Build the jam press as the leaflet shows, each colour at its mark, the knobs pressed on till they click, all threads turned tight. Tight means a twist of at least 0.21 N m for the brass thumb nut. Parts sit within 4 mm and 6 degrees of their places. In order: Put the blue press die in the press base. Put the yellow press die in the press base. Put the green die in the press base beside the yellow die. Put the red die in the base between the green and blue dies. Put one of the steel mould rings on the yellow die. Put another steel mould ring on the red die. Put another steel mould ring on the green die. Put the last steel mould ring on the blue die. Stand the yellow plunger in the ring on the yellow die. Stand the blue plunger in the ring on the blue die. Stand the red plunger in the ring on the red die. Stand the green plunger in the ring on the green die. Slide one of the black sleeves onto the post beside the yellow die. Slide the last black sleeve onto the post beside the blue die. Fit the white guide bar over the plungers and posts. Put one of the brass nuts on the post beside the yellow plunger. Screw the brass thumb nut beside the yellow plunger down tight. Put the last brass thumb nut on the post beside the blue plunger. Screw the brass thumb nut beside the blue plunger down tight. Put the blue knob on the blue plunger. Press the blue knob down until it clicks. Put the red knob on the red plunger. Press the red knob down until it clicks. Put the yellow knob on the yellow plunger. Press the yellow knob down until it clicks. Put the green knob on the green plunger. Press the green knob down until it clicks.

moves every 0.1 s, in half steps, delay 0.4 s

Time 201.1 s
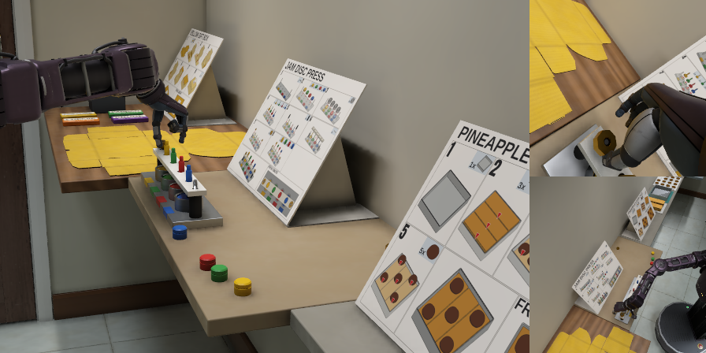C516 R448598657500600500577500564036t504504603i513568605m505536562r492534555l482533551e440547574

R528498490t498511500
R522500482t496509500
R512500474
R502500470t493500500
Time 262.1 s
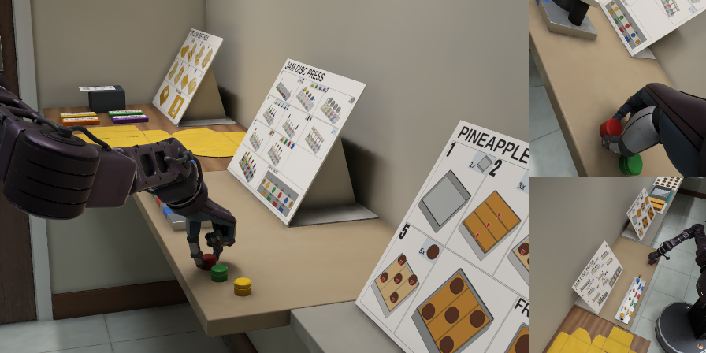C516 R480616527500600500566500575011t513523605i513557605m506536561r492534555l482533549e445559447

R496426510500502500500
R494408522i504476491m500500498r500500498l500500498
R492402536500502500500
R488408554500502500500i502475489m500501498r500500498l500501498
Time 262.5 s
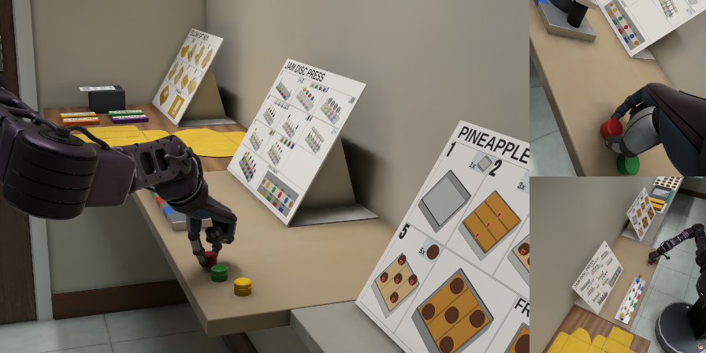C516 R481614527500600500566500575009t510524604i514556605m506537557r492534552l483533547e444559447

R483422568i495474488r500501498
R477438586498502500500t510523491
R475454600498504500500t508525490i505476490l500501499
R471470612
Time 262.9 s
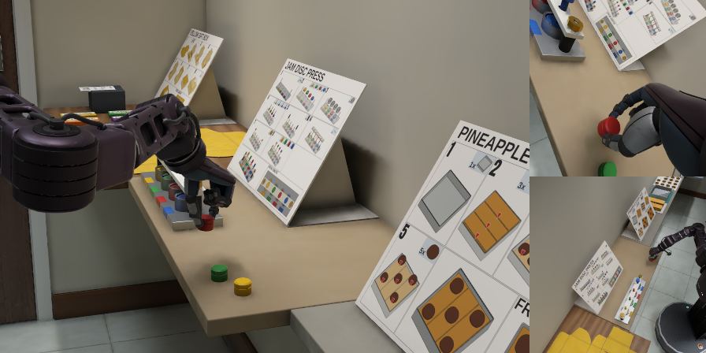C516 R480598531500600500567500574008t512525604i523555605m506537554r492533550l482533545e447557448

R471484616t499526490r499501499
R469494618502502500500e557448621
R471498616502504500500e543448624
R469498618e529438632
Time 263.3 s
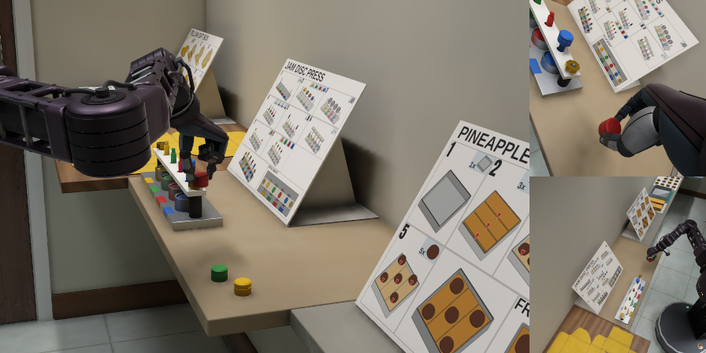C516 R476585546500600499568500573010t518524604i512555605m506538553r492534548l482535543e460549462

R469500616500502500500t498525490i504476490r500501500e515440632
R469502618500502500500e503448636
R469504618e491454630
R471508610502502500500t505525490i497475489e483468622
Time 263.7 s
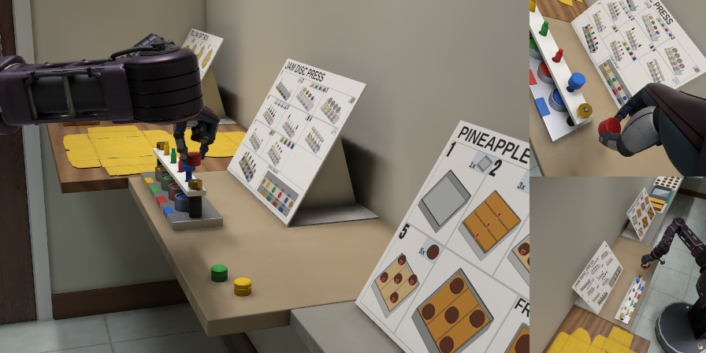C516 R471583568500600499570500572010t518524604i512556605m506538553r491535547l482535543e472538486

R473512600502504500500t510524491i495475489e481484608
R479518578
R486524550t510526490i504476490
R494520524t504526489
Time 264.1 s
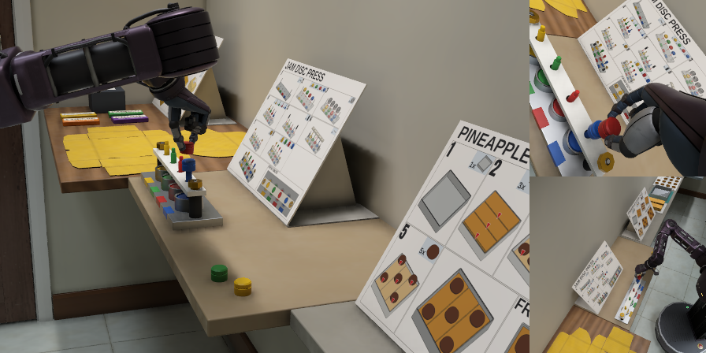C516 R465584591500600499571501571008t509526603i522554605m506538553r491536547l482535543e473528512

hold
R498502500t498525490
hold
hold
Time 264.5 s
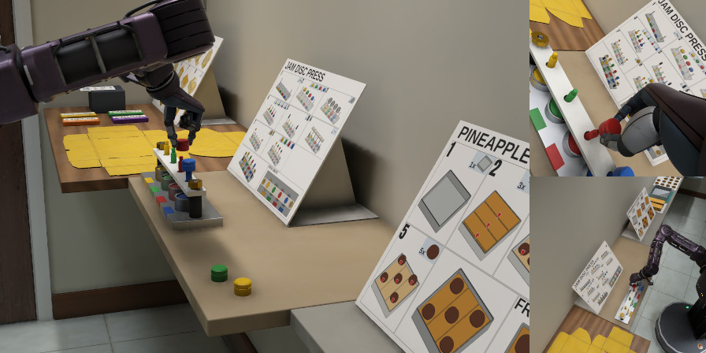C516 R461587607500600499572501569010t517524604i512555605m506538553r491536547l482535543e470526529

R498500500
Rt498525490i505475490
R496500498
hold
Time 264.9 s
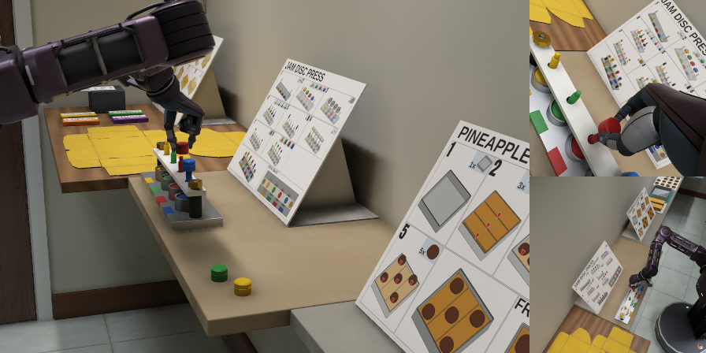C516 R461588608500600499572501569010t518524604i512556605m506538553r491536547l482535543e470527530

hold
hold
R496500498
R496502496t499524490i505474489
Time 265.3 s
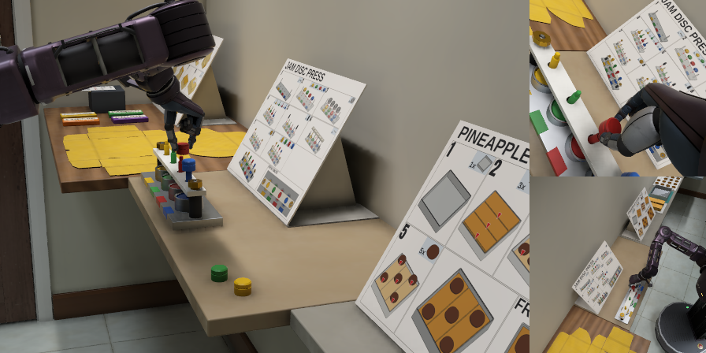C516 R461589607500600499572501569010t516524604i512556605m506538553r491536547l482535543e470527530

R496502496
R496502498
R498504500
R498508500
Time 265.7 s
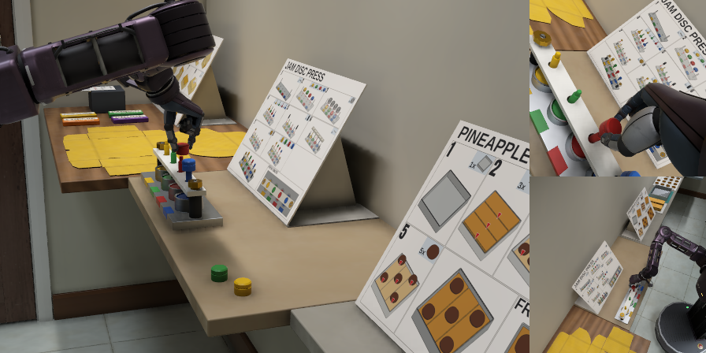C516 R461589607500600499572501569010t515524604i512556605m506538553r491536547l482535543e470528530

R498512500
R496514500
hold
hold
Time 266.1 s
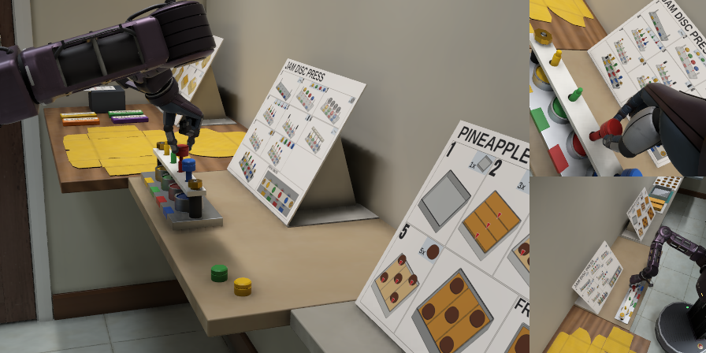C516 R461589607500600499572501569010t512524604i512556605m506538553r491536547l482535543e470528530

R500500500
Rt504526490i504476490
hold
Rt502513496i501487496
